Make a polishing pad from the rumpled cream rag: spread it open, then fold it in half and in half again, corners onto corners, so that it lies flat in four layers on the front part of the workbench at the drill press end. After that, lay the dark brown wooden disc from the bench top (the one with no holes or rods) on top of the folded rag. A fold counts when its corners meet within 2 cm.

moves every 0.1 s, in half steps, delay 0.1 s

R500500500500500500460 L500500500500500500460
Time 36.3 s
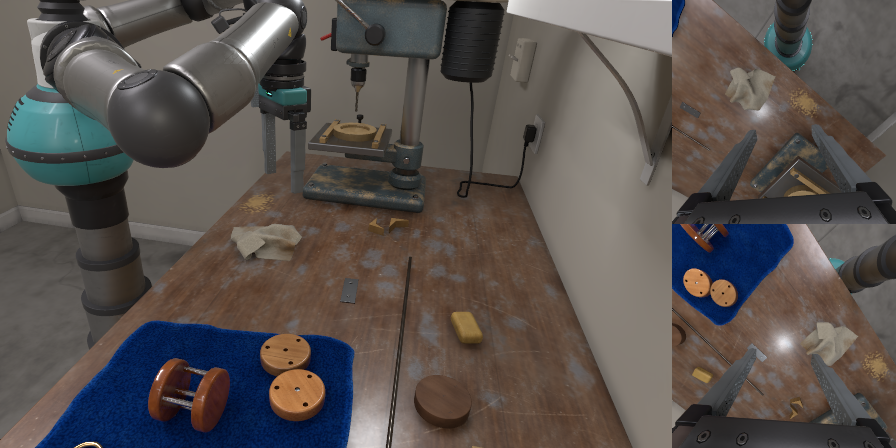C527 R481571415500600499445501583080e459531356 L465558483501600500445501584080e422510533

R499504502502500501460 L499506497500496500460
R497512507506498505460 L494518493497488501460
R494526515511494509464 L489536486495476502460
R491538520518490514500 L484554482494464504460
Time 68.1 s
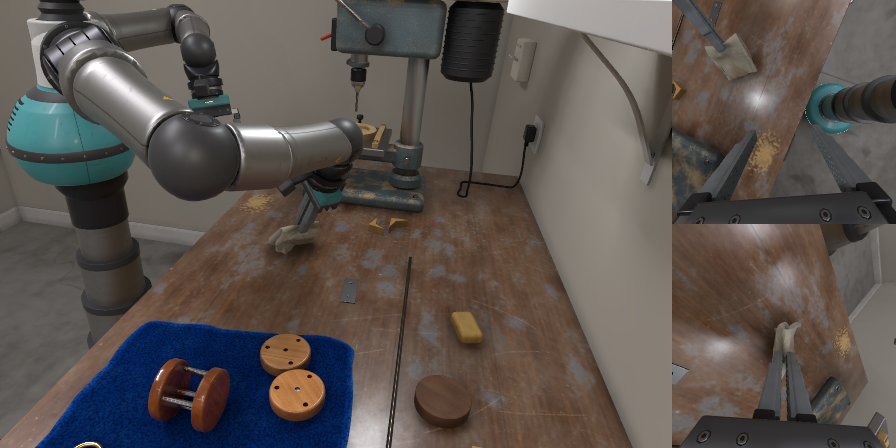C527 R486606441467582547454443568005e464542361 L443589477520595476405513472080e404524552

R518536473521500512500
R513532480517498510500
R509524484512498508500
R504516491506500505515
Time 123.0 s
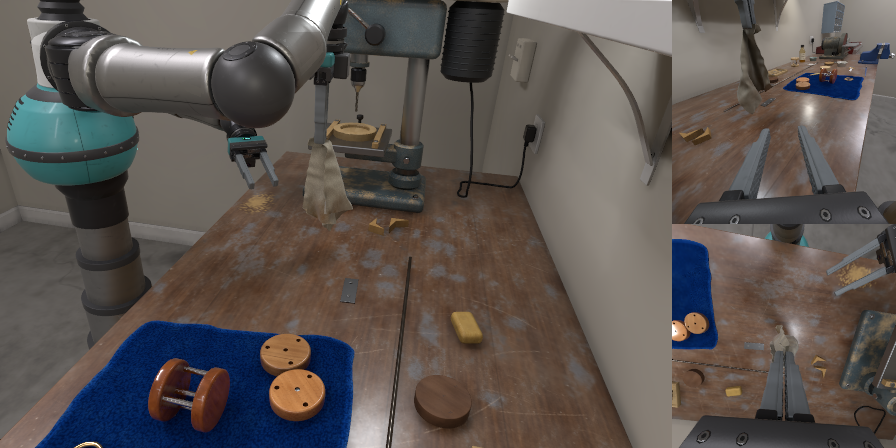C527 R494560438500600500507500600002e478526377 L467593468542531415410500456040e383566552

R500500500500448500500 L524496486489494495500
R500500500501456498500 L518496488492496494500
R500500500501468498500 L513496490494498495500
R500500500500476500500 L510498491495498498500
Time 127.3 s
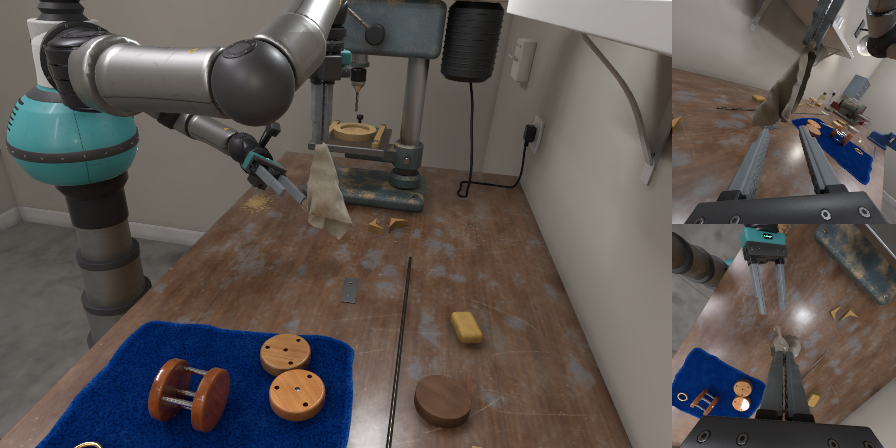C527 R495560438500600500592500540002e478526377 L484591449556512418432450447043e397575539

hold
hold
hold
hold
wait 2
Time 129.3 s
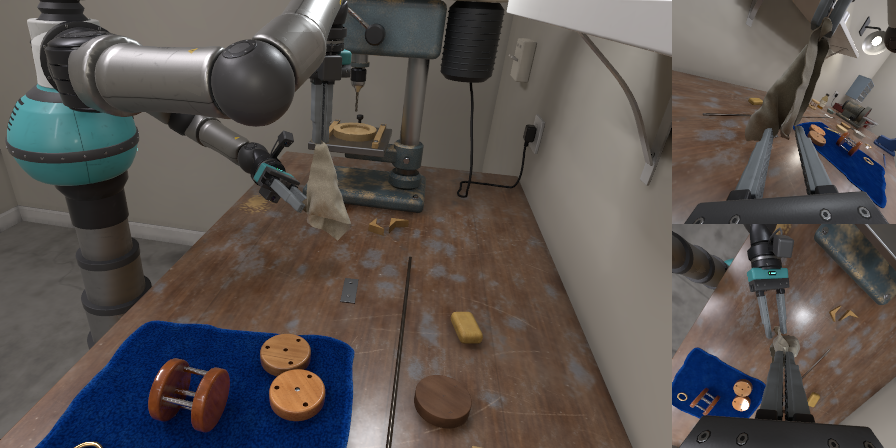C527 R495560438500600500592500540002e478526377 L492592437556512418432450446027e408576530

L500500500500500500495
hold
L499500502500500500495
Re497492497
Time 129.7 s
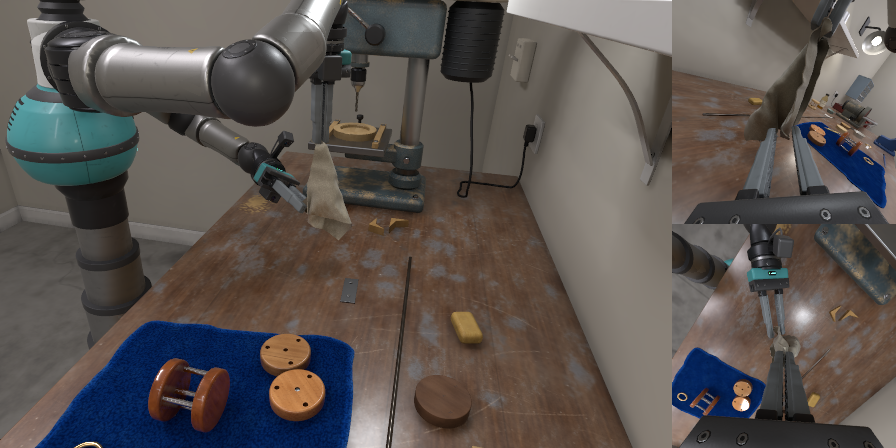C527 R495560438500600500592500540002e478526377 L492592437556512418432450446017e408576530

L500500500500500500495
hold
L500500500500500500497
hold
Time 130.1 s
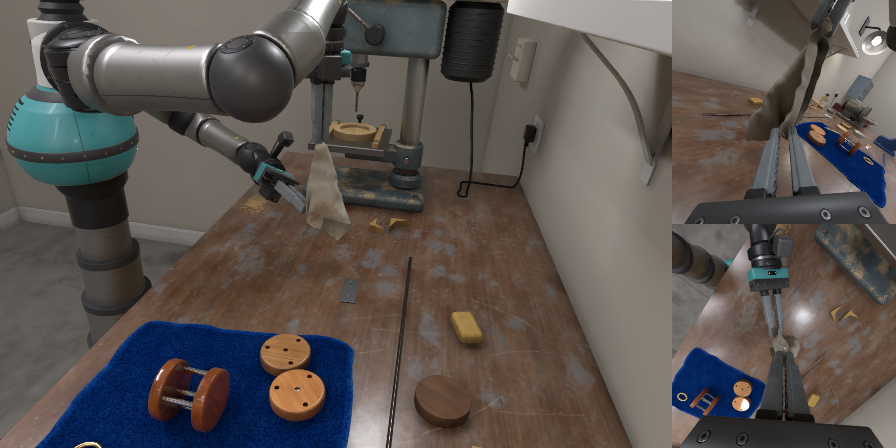C527 R495560438500600500592500540002e478525377 L492592437556512418432450446007e408576530

L500500500500500500497
hold
hold
hold
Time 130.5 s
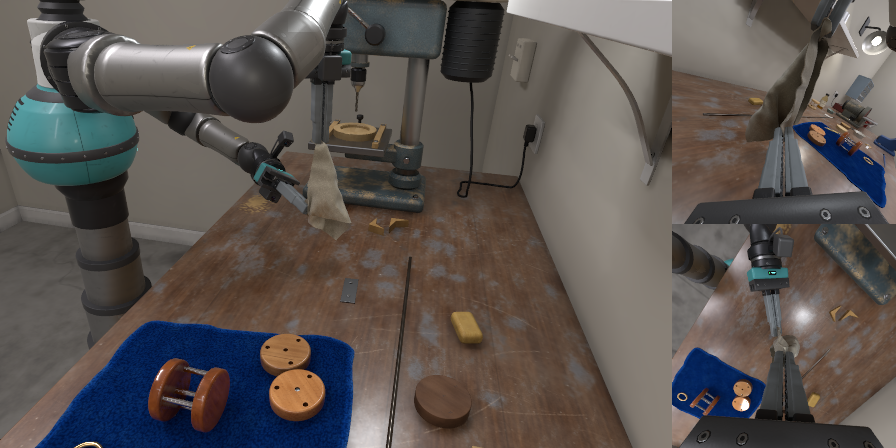C527 R495560438500600500592500540002e478525377 L492592437556512418432450446002e408576530

L500500500500500500497
hold
hold
L500500500500500500505
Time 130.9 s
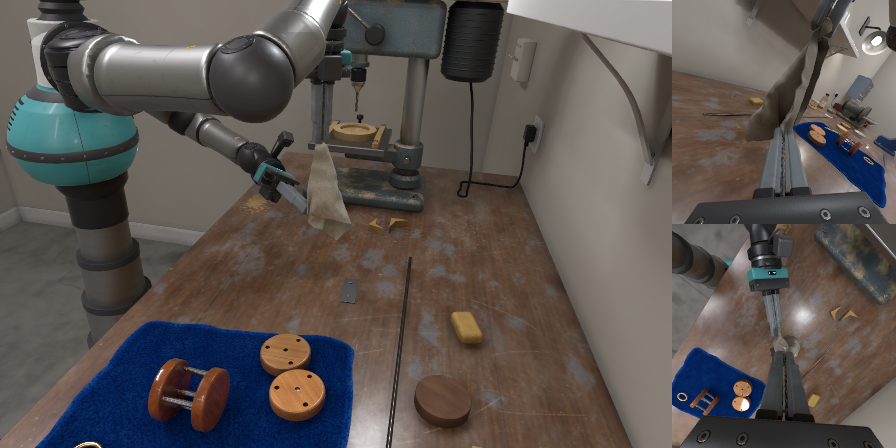C527 R495560438500600500592500540002e478525377 L492592437556512418432450446002e408576530

hold
hold
hold
hold
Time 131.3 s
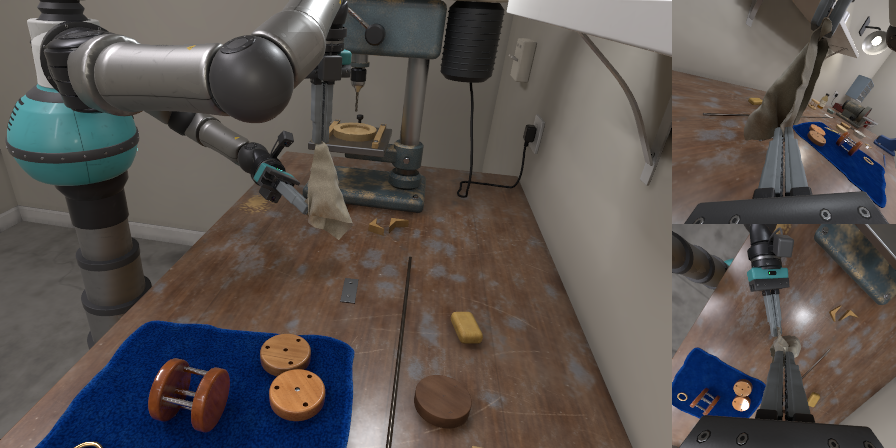C527 R495560438500600500592500540002e478525377 L492592437556512418432450446002e408576530

hold
hold
R497500497504500502500 L495498502506502501500
R493502490509500504500 L488496508513506501500
R489504484517500505500 L476494514523510502500
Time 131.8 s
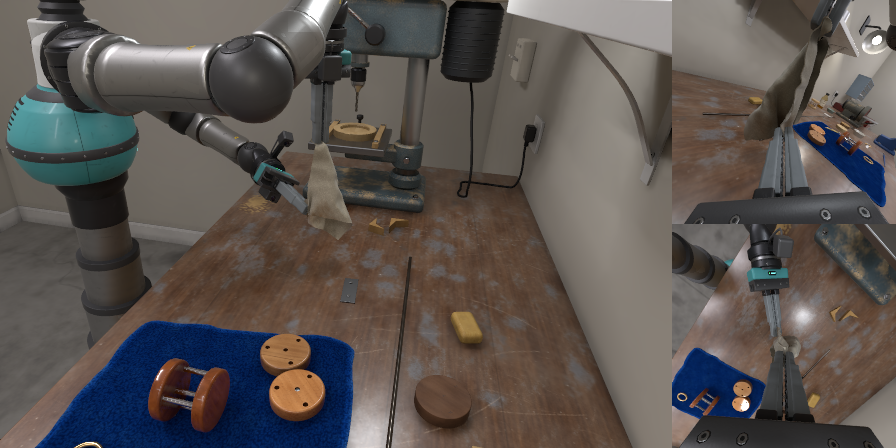C527 R494560437499600501592500540002e476525374 L491592437555514418432451446002e410571533

R484508477523502508500 L468494518531514503500
R479510473526502511500 L460492522537518505500
R475512472527500512500 L455490524541520505500
R471514472530500511500 L451488522543520506500
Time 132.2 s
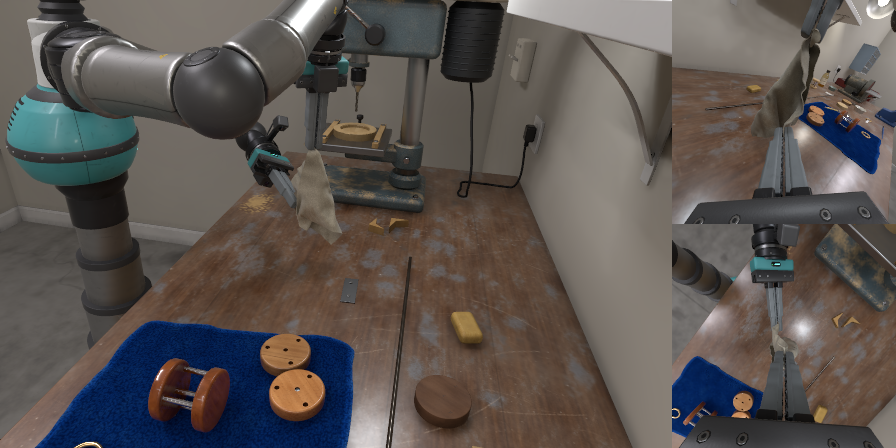C527 R490562433492598518592500539002e466528362 L484590441546534418427462443002e419542540

R466516472530500511500 L451484522545520507500
R464518473529500513500 L449482521546520505500
R463522475529500513500 L449480521544520504500
R462524477530500511500 L451478517544520504500
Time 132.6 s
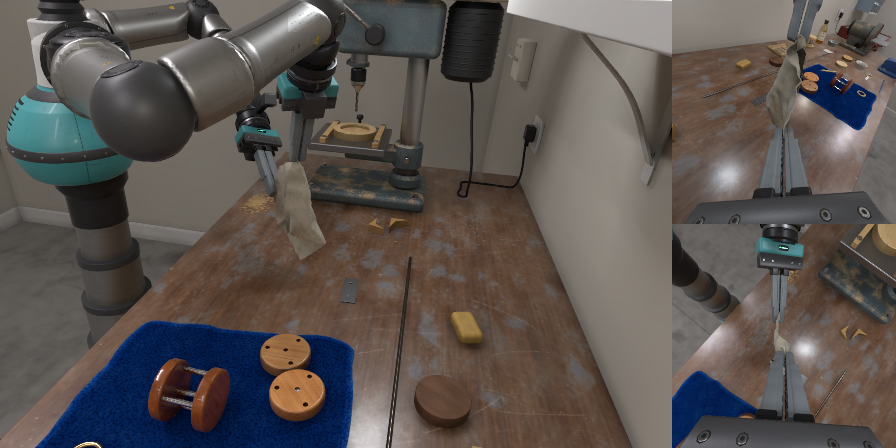C527 R483566427483590539592501540002e450529350 L473587445533561428420478444002e421509533

R459524479530500511500 L450476515544520504500e485380430
R461526480528500510500 L450474513543520506500
R460528482527500512500 L453472512543520506500
R463526486526502511500 L457474509540518504500
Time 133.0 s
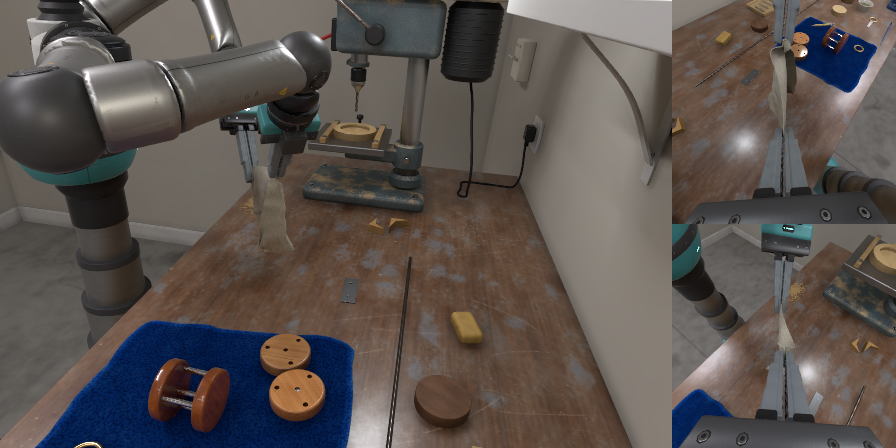C527 R474572423475578558592500540002e435530344 L462581448521583448413491451002e417486518

R466524487525502509500 L462478507535516505500
R474518490517500505500 L472482505527512503500
R484512493511500505500 L483488503517508501500
R495506498 L492496503508504501500
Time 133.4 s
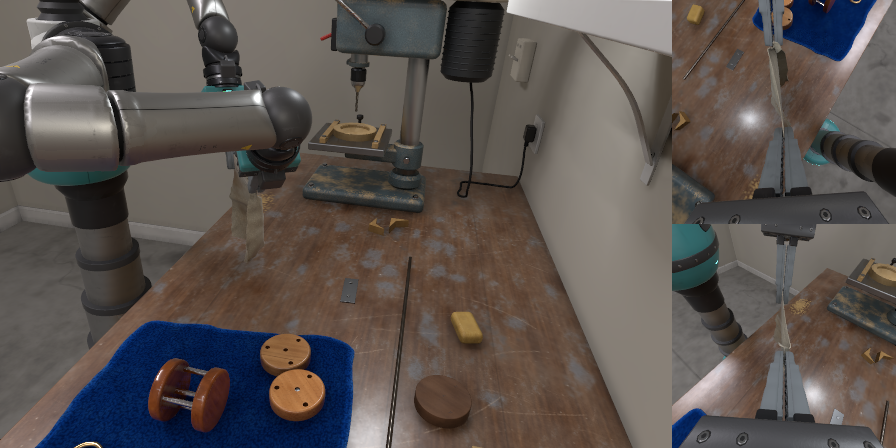C527 R467576421470565570592500539002e427531343 L455577450515593467409500459002e413477508

L497498503
hold
hold
hold
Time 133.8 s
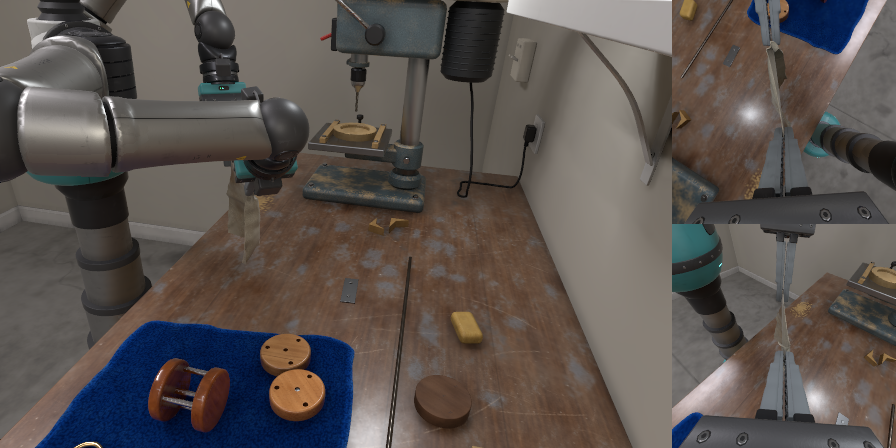C527 R467576421470564571592500539002e427531343 L454577450514594469408500460002e413477508

R501502498
hold
hold
hold
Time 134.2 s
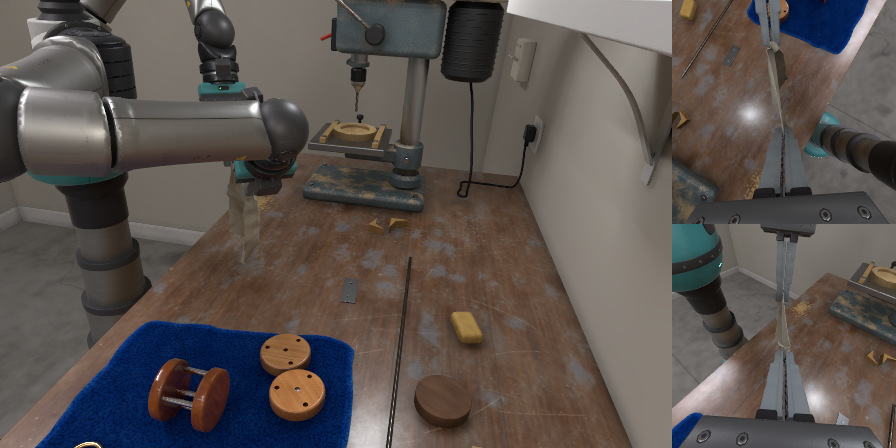C527 R466577421470564571592500539002e427531343 L454577450514594469408500460002e413477508

hold
hold
hold
hold
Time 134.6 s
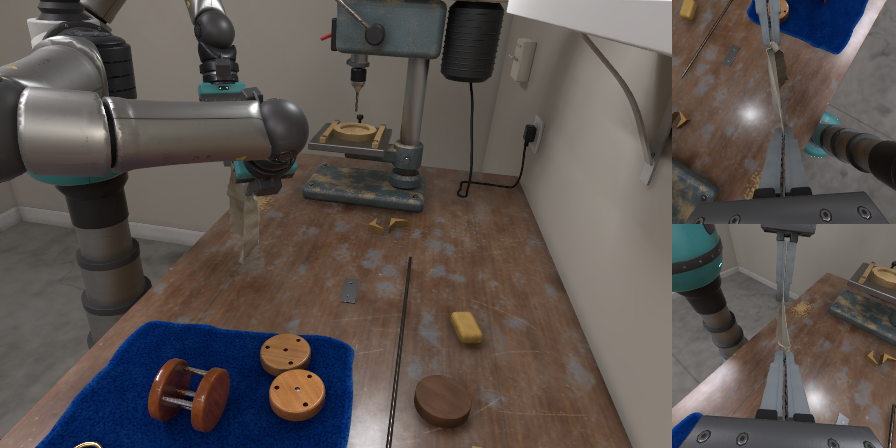C527 R466577421470564571592500539002e427531343 L454577450514594469408500460002e413477508

hold
hold
hold
hold
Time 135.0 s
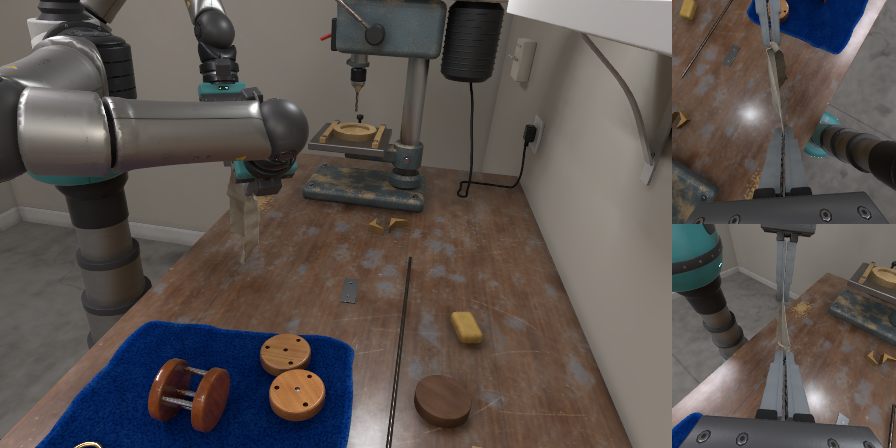C527 R466577421470564571592500539002e427531343 L454577450514594469408500460002e413477508

hold
R509504500497500501500 L507504503499500502500
R518510504497500503500 L517510505498500504500
R533520510495500506500e546506510 L532518512497500507500
R545528516494500508500 L542526519496500509500
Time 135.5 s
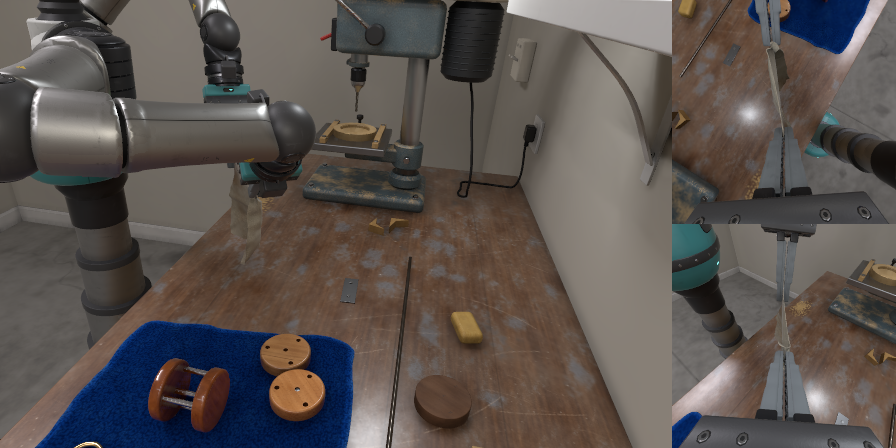C527 R470579422468564570592503539002e432531344 L457579451511594468408497461002e416481510

R552536521493500510500 L551534523493500510500
R556544523493500510500 L557542525493500510500
R558552522494500508500 L557550525495500511500
R558556522497500507500 L557556525496500509500e541570507
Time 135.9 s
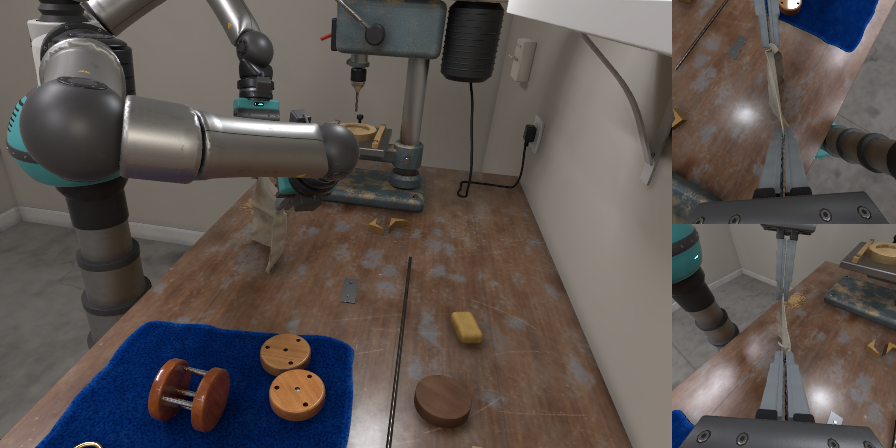C527 R481588427463564567591512540002e449532350 L469587456503593464409488461002e425496516

R556560521497500507500 L555562524497500507500
R555562520495500506500 L555562524497500507500
R552556521495500506500 L554558526498500505500
R552548521496502505500 L552550525498500505500
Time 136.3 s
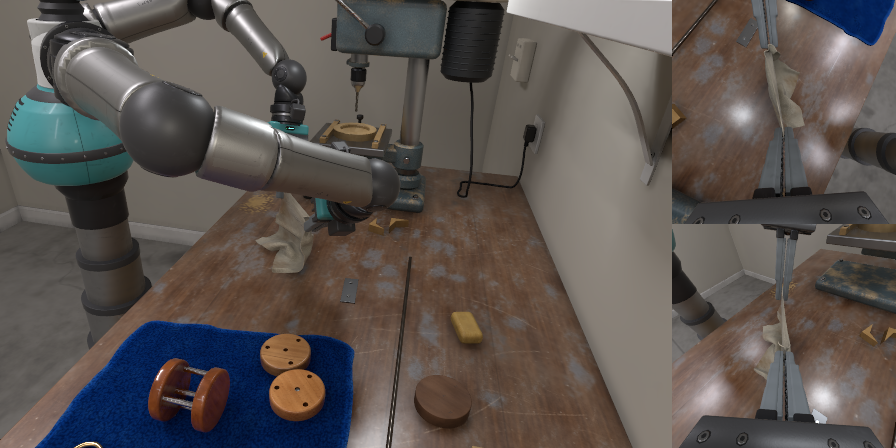C527 R491599431459563566590517540002e461534357 L479598460498592462409482462002e431508516

R551540518496502505500 L551542523498500504500
R551534518496500505500 L549538522497500503500e516574489
R547532517497500503500 L549534522e514572484
R543528517497500503500 L545530522499498502500e513566475
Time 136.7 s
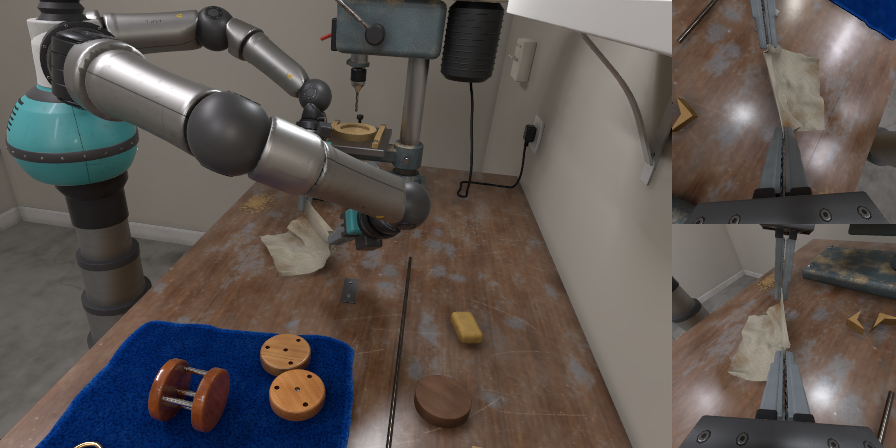C527 R502607436456563564589522539002e473538369 L489606464495591460410479462002e435523514

R535522511 L535524515
R525514509499500502524 L523518512499500502524
R512506503 L512508508
hold
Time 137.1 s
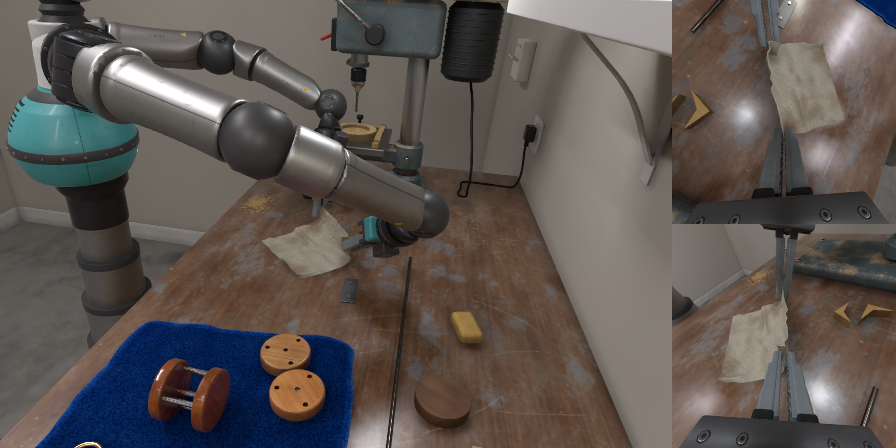C527 R509611438455562564589524539016e479543379 L496611468494591459410477462012e437535507

hold
hold
L502500501
hold
R500498500 L500498500
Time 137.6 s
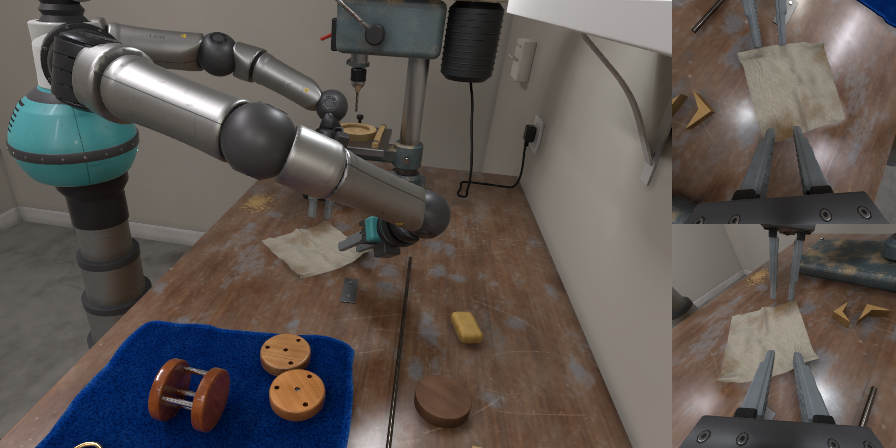C527 R509611438455563564589524539026e479543379 L496611468494591459410477462026e437535507

R502496501 L500496500
R500492500 L500492500
R500490500501498498500 L500490500
R498486499501490492500 L496486498501500498500
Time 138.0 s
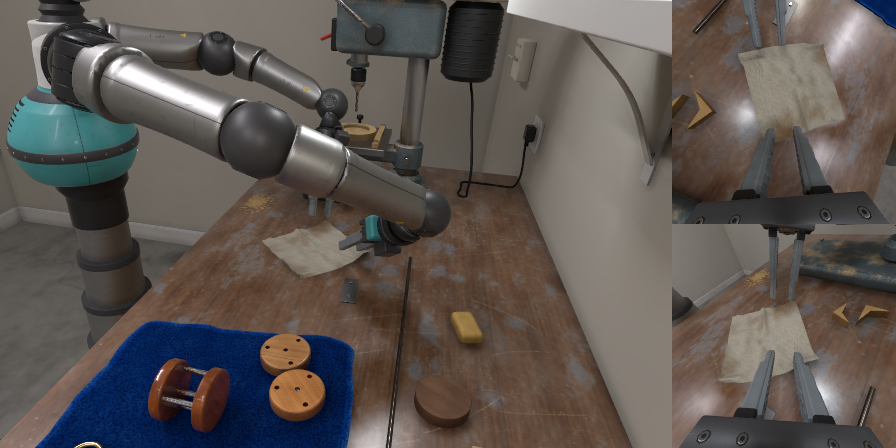C527 R509610438455563564589524539026e479542379 L496610468494591459410477462026e437534508

R495484496503478484500 L492484499503500497500
R490484493505464474500 L488486497504500495500
R489486491507454466500 L485490495506500496500
R489488491509446460500 L483492495507500494500
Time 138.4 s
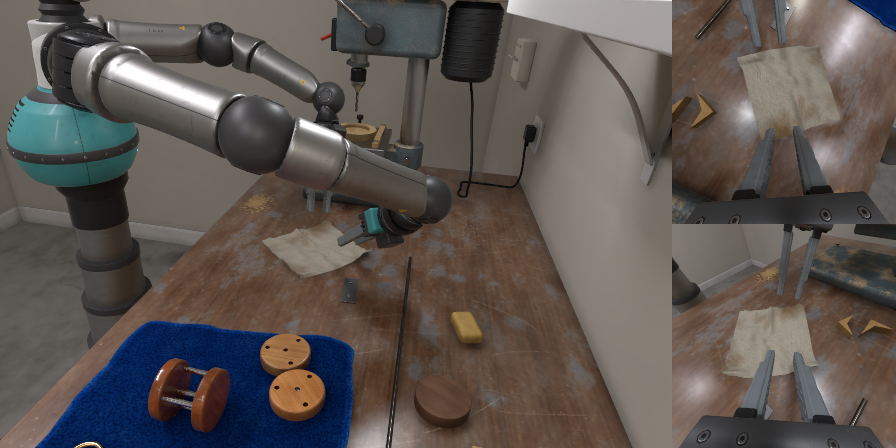C527 R507607437453568557582510557026e478539378 L494607467496592461410480462026e436528511

R490492489510442458500 L482494496507500494500
R488494488509442456500 L480496496505500494500
R488492488509442456500 L480496496505500494500
R488492488510442458500 L481494494507500494500
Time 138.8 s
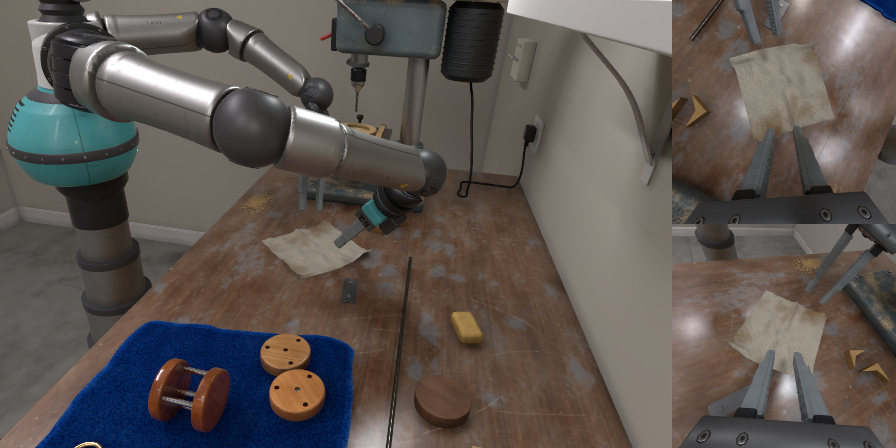C527 R505605434455579543550482585026e476537374 L490605466501594466409486461026e435521515

R487492490511442457500 L481494494507500494500
R488492488509444456500 L481496494507502494500
R488490488509442456500 L480496496507502494500
R488492488508442458500 L481494494505500494500
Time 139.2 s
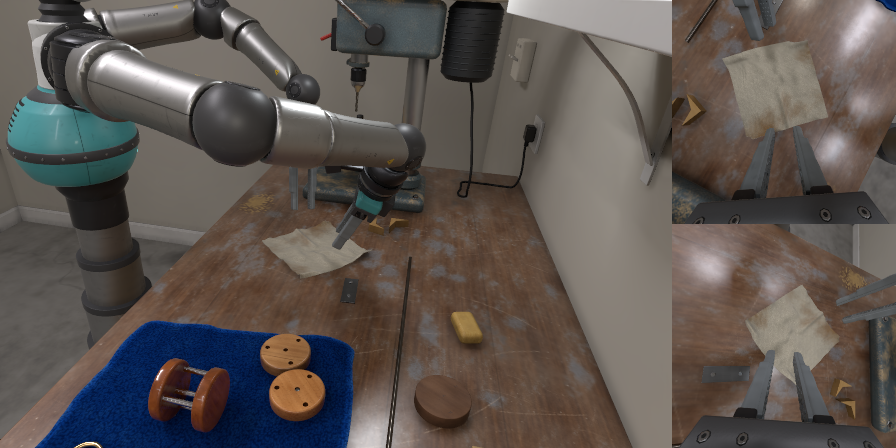C527 R503603432467589532502467594026e472535368 L486604465505595471408492461026e433515514

R488494488510444458500 L481494494505500494500e493472501
R490492489509448460500 L482496496507500494500e495476498
R489492491507454466500 L483496495506500496500
R492496492505466474500 L488498497503500497500
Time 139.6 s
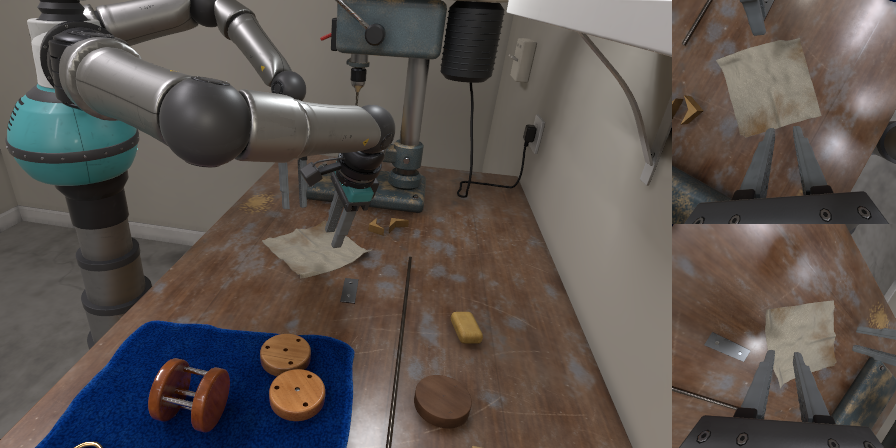C527 R500602429483594528455467583026e466533361 L482603463509596475408498460026e432509514

R495498496505476485500 L492498499
R499500497501488492500
R500500500
hold
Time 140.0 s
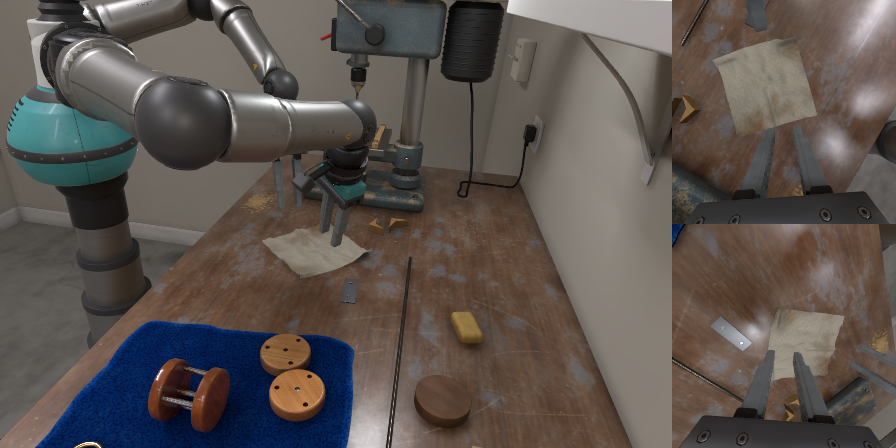C527 R500601429489595528439471574026e463533359 L480603463510596476408500460026e432508514

hold
R500502500500492500497 L501500498500500500497
R501502503499482497500 L503502499500498500497
R503504503499468493500 L503504497500496500500
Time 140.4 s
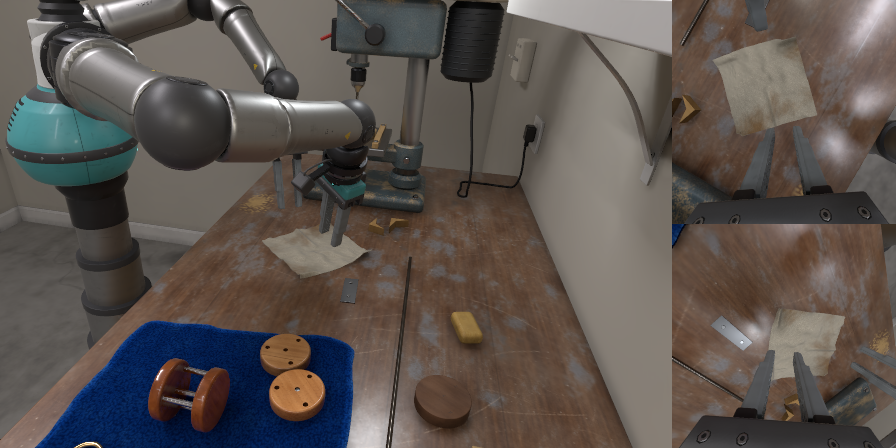C527 R499602429488595528438471573025e464533360 L481603463510596476408500460023e432508513

R505508504500456489500 L504506495500494500500e503506497
R504510506501444487500 L504506495501492498500e505510498
R506510507499440487500 L506508496503492499500e506512496
R506510507498438484500 L507508494500492500500e505508494
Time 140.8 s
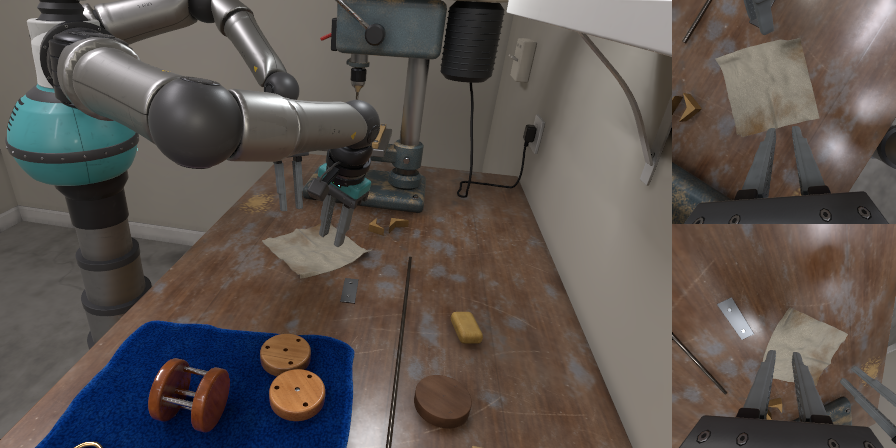C527 R500603430486596524414476545023e468533363 L482604462512597477410500456023e433510513

R506512507500438485500 L507506494500492500500e504508495
R504512506500438485500 L506506496500492500500e504512500
R504510506499438487500 L508506497500492500500e504514500
R506510507499436487500 L508508497500492500500e503510497
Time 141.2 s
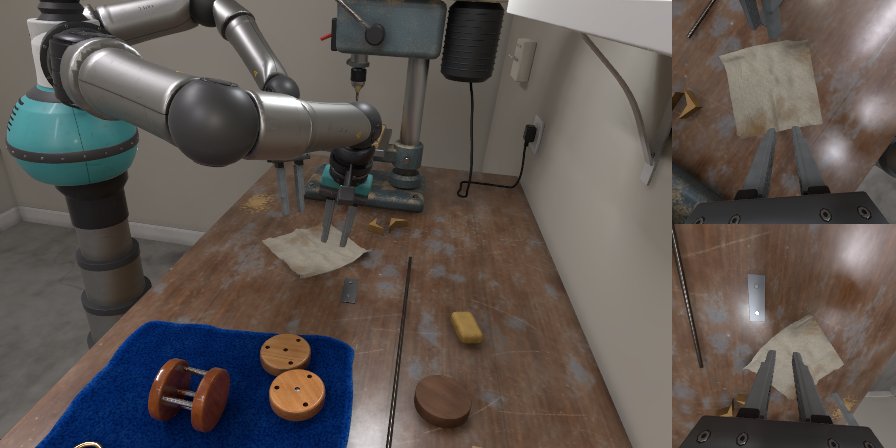C527 R501605431487597519401485507023e470534366 L483606461513597477413500451023e433511512

R506510507500438485500 L507508494500492500500e503512497
R504508506500442485500 L507506494501492498500e502510501
R504508506499448487500 L504506495500494500500e503510499
R505506504500462491500 L503504497500496500500e503508499
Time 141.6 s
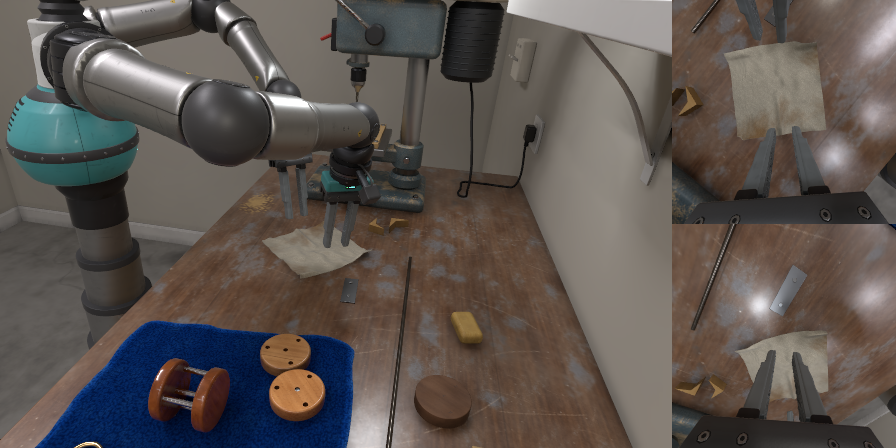C527 R503607432490599513409497458023e472535369 L485607460514597478416500446023e434514512

R501504503500476496500 L503504499500496500500
R502502501499488497500
hold
R500500500
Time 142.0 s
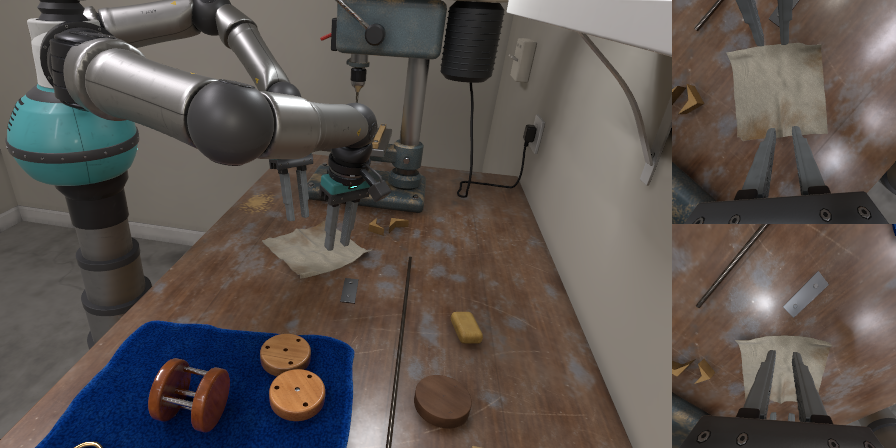C527 R503608433492599511417499444023e473535370 L485608460515597479417500444023e434515512

hold
R498504499500500500503 L500504500500500500503
R494524499503500499500 L501524498
R489544500 L501544498
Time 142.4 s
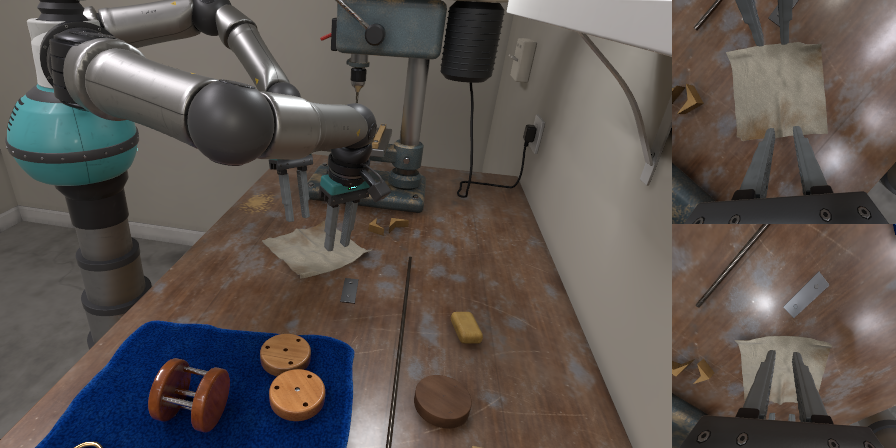C527 R503609433492599511417499444026e473535370 L485609460515597479417500444026e434515512

R491550496 L501548498
R496542498 L500542500
R500528500 L500526500
R500514500 L498514499
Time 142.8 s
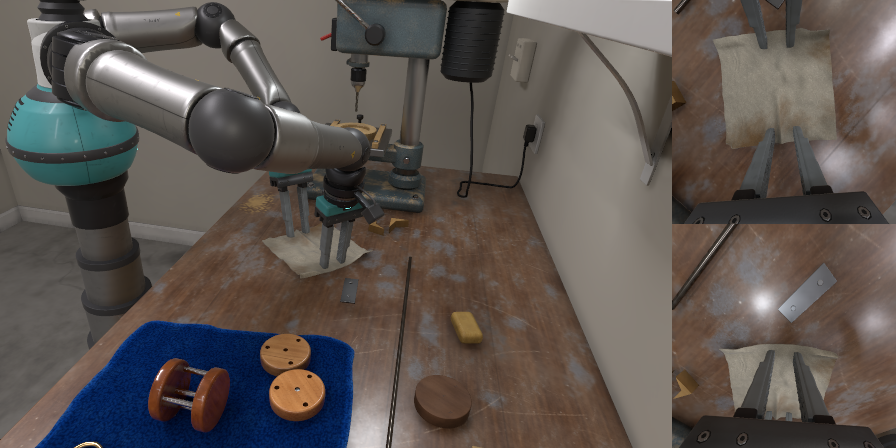C527 R501618433492599512417500444026e473537370 L485617460515596478417501444026e436521510

R501512498500500500497 L497514501
R501510498500500500490 L497510501
L497508501
R503506499500500500495 L497508501501500503495
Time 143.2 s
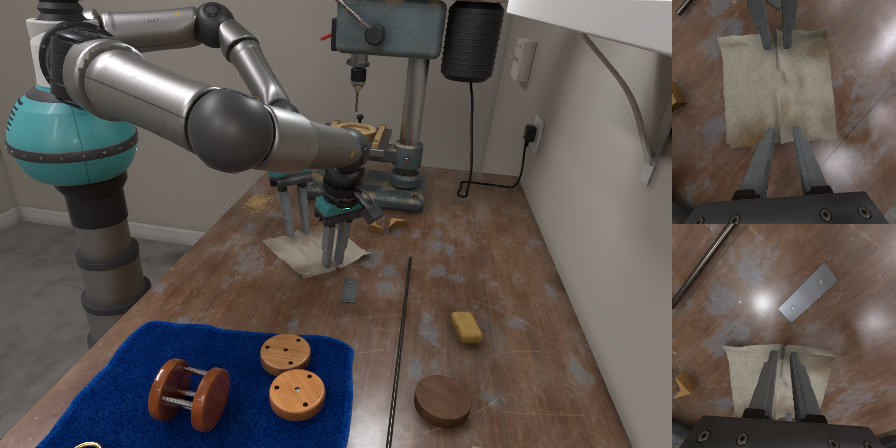C527 R501618433492599512417500444017e473537370 L485617460515596478417501444026e436521510

L497506501
R501506498500500500496 L497506501501500503495
hold
R501506498500500500497 L498506499500502500495
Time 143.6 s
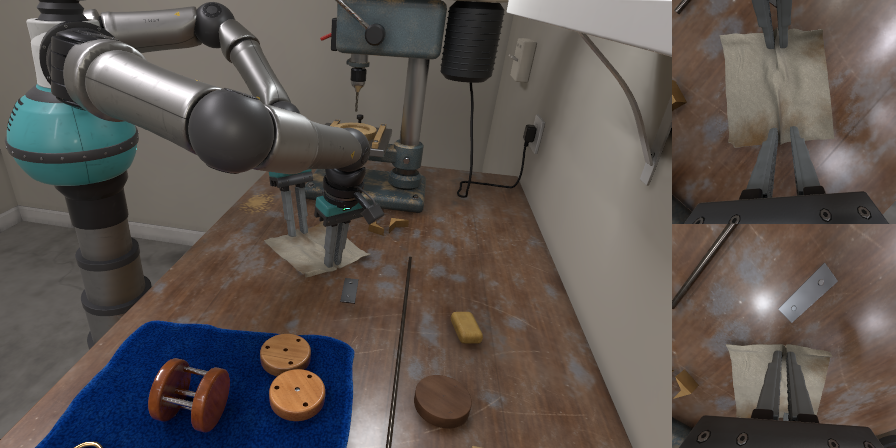C527 R501618433492599512417500444007e473537370 L485617460515597479418500443017e436521510

hold
L500506500499500502496
hold
R501506498500500500497 L499506502502500501497
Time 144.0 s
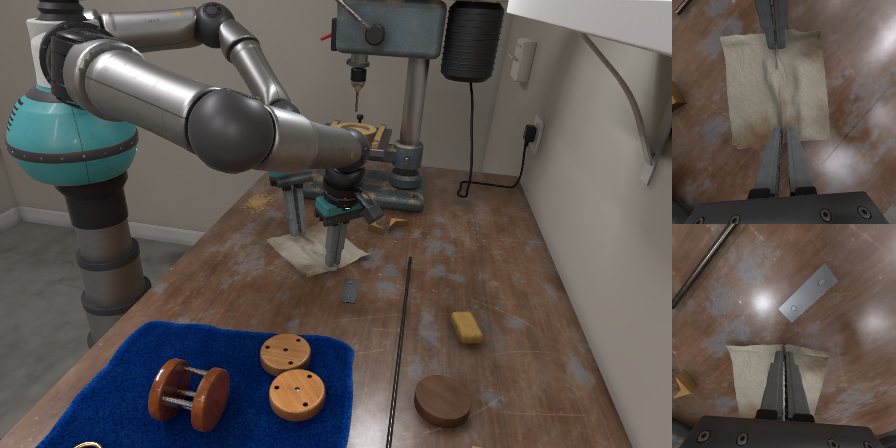C527 R501618433492599512417500444002e473537370 L485617460515596478417500444007e436521510

hold
L496506498499500502497
R500506500500500500505 L498508499499500502500
hold
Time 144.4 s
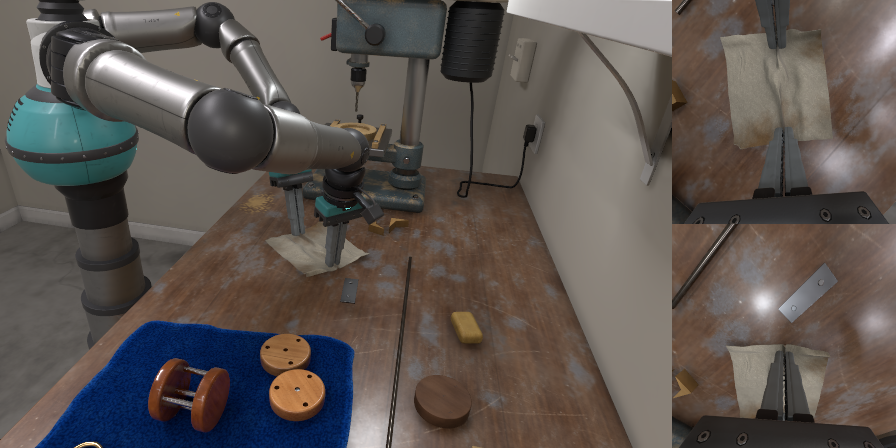C527 R501618433492599512418501443002e473537370 L485617460515596479417500443002e436521510

L498506499502500501505
hold
hold
L498506499499502502500
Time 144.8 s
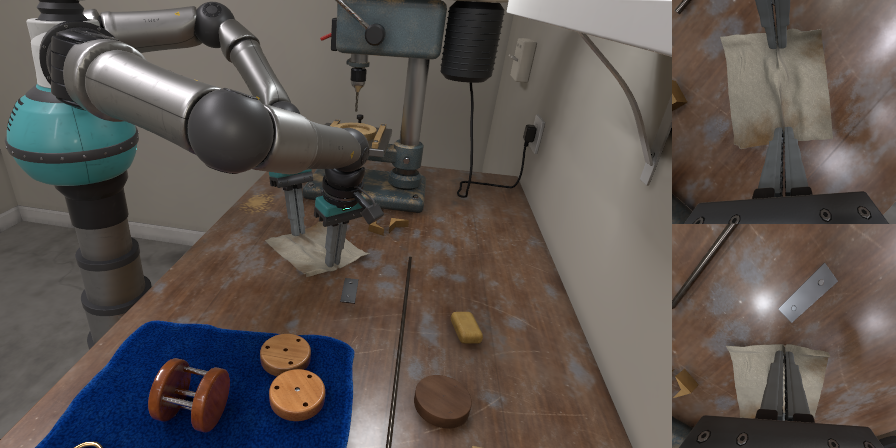C527 R501618433493599512418501443002e473537370 L485617460515597479418501443002e436521510

hold
hold
R495498496 L493500497
R489488491 L485488494e497492507
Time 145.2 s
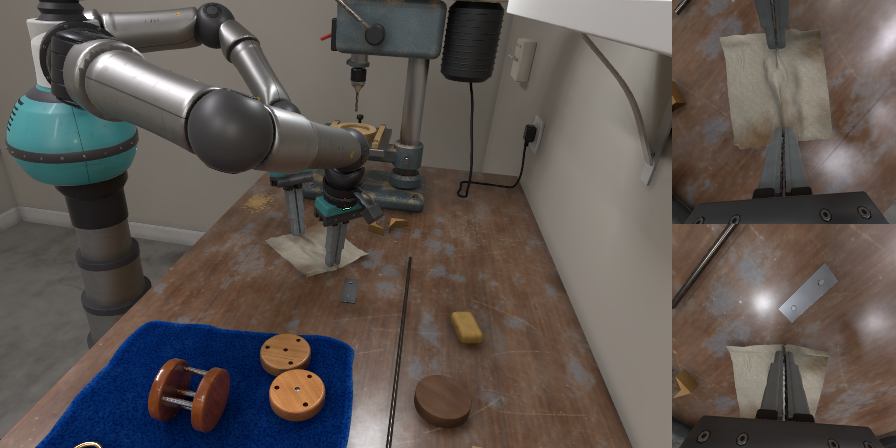C527 R501618433492599512418501443002e473537369 L485617459514597479417500444002e436521510

R479470484 L476470485e493486516
R470454478 L468454479e491482520
R461446474499500502500 L462448477
R455446469498500504500 L456446472499500502500
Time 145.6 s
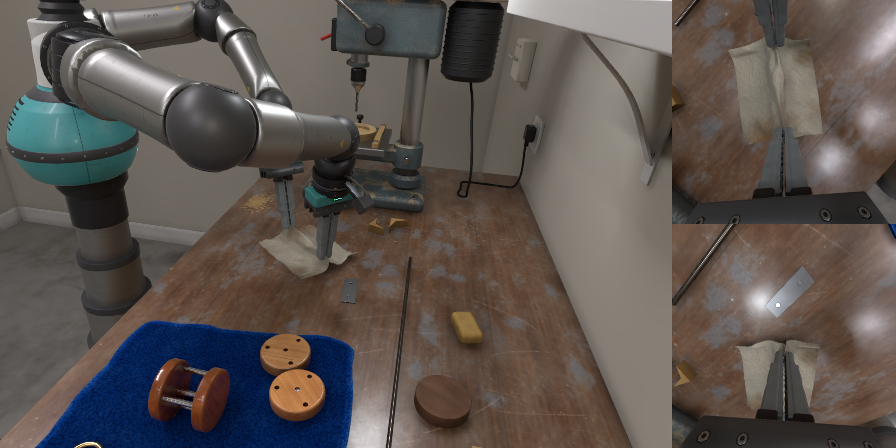C527 R496611429493599512417501444002e469535365 L479610456514597479417500444002e435518513

R451448467498500505500 L451446467498500504500
R449450466497500507500 L449450466498500505500
R454454471495500506500 L454454471495500506500
R459456473495500506500 L459456473494500508500
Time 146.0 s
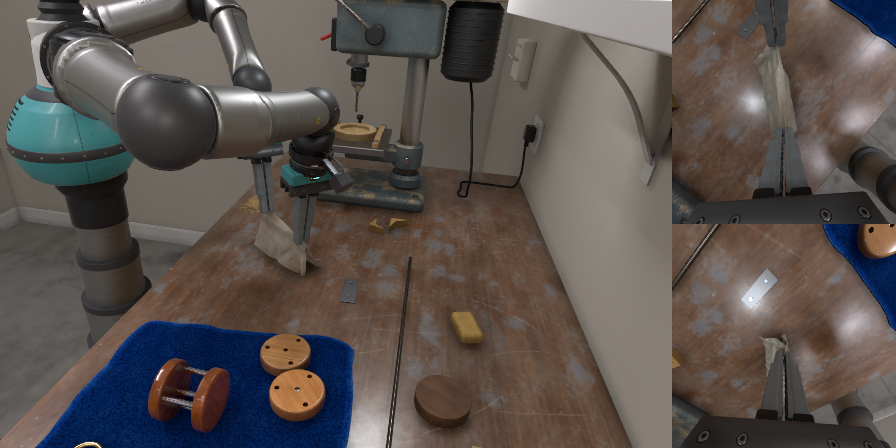C527 R485598421489599510417497444002e459531356 L468598448512597477417496444002e432507513

R472466483493500510500 L473464482493500510500
R488478492492500512500 L488478492492500512500
R509498509492500512500 L510498507492500512500
R527514518492500512500 L528514517492500512500
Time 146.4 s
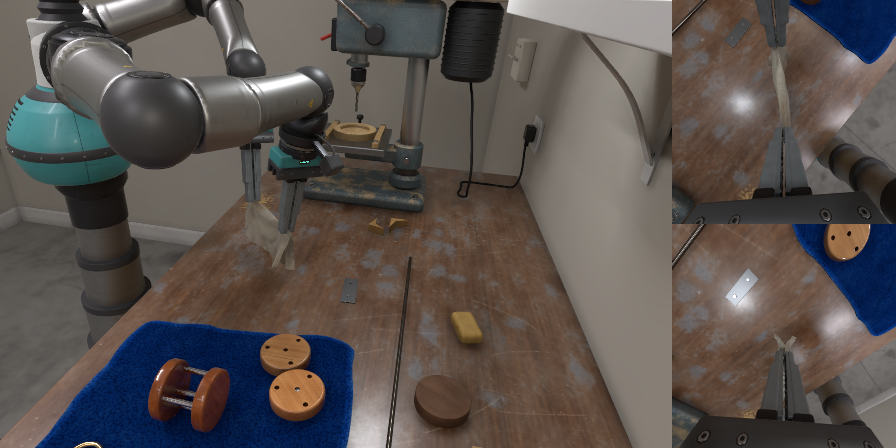C527 R482594419482598505418488444002e460531357 L465593447504596472418487444002e431508516

R537526525492500512500 L537526525491500511500
R544534528492500512500 L542534529491500511500
R545538531492500512500 L543538530492500512500
R546540529491500509500 L546540529492500512500
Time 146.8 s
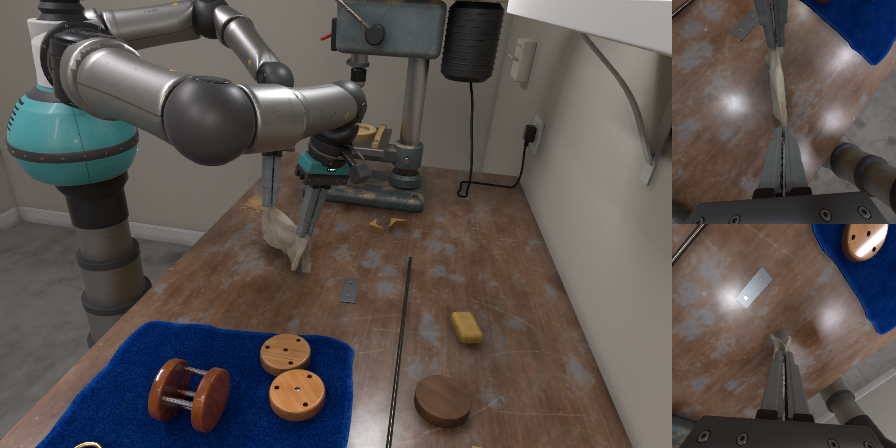C527 R491600425472596499420476445002e472534368 L474599453496594466420476445002e433521519

R544542528491500509500 L544540528492500512500
R541542527493500510500e541512564 L541540527493500510500
R537540525493500510500 L538538523493500510500
R536536523493500510500 L534536522493500510500
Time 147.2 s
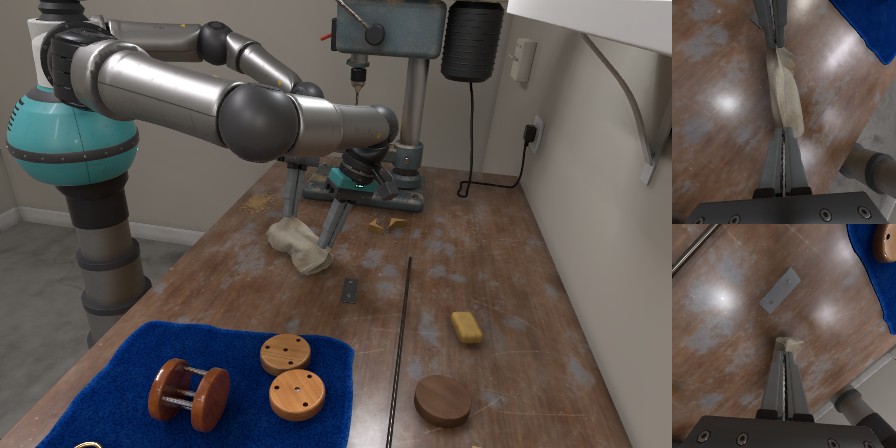C527 R500609431465593494422467447002e481537382 L483608459487591461422466447002e435534515

R529534519494500508500 L529532519494500508500
R524526515495500506500 L525528518495500506500
R516518509496500505500 L517518510496498505500
R510512507 L511512505
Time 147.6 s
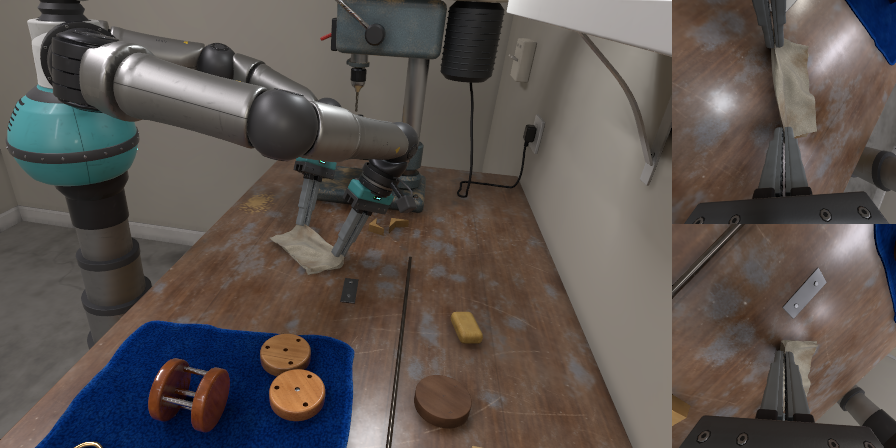C527 R505614435459591490424460448002e485541393 L488614462482588457424460449002e437542507

R505506502 L505506504500500500500
hold
hold
hold
R502500501 L504502502
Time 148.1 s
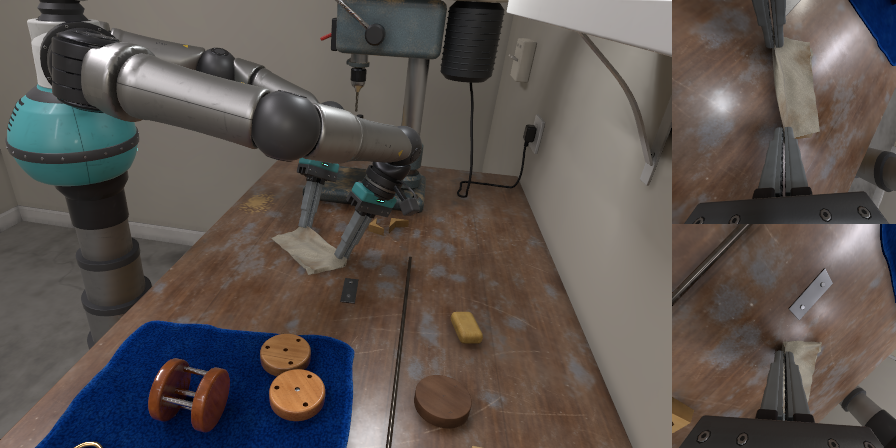C527 R505615435459591490424460448002e485542394 L488614462482588457424460449002e437543506

R504502502 L506504505
R505502502 L510506507
R507502503 L513508510499500497500
R507502503 L511506509
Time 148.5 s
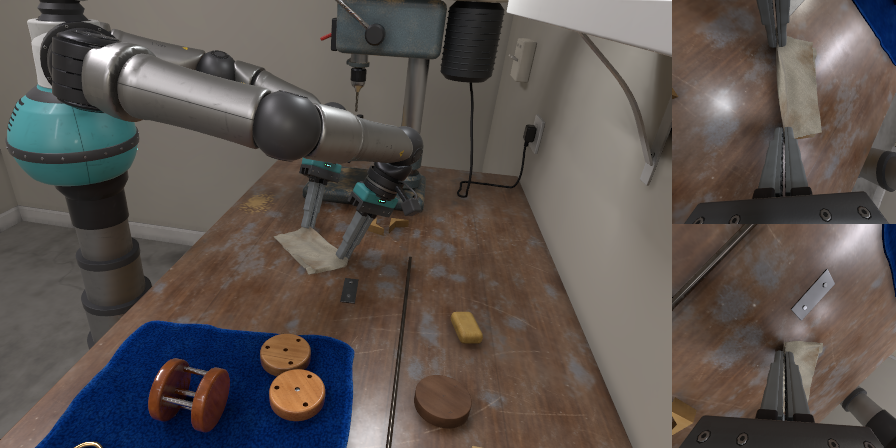C527 R506616435459591490424460448002e485542395 L490616464483588456424460449002e437545503

L508504508501500498500
R502502501
L500502500
hold
